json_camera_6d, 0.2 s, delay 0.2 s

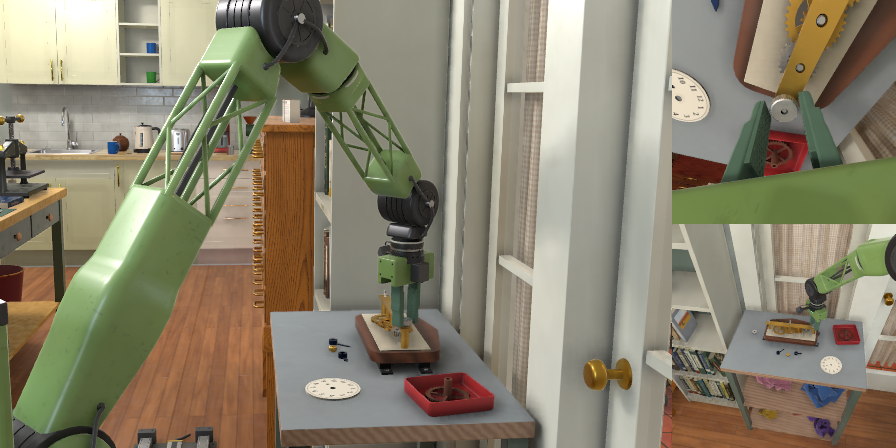R 134 195 1492, -1 99 17, 74 -11 67, 31. Base. Camera 526, 1 -99 -16
{"arm": {"position": [0.134, 0.195, 1.492], "rotation": [-0.676, -0.128, 0.726, 0.737, -0.105, 0.668], "gripper": 0.031}, "base": [0.000, 0.000, 0.000]}

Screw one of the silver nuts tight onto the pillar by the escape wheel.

{"arm": {"position": [0.134, 0.195, 1.491], "rotation": [-0.984, -0.040, 0.174, 0.178, -0.163, 0.970], "gripper": 0.031}, "base": [0.000, 0.000, 0.000]}
